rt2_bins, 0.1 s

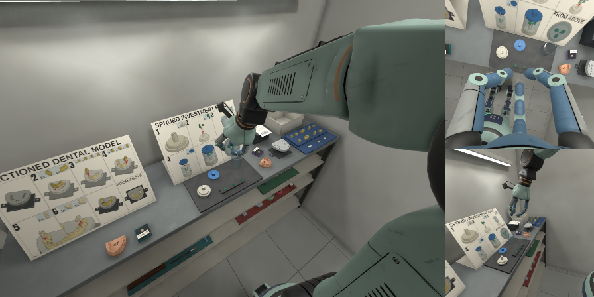R 406 -90 287, 43 1 -90, -27 -95 -14, 24, tips 0 -22 147, 16 9 147, -16 9 147. Base. Camera 45 165 667, 64 -40 -66, -53 -85 0

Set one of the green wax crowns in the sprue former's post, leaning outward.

0 129 128 129 134 127 118 218 128 129 128 128 127 128 128 127 128 128 128 128
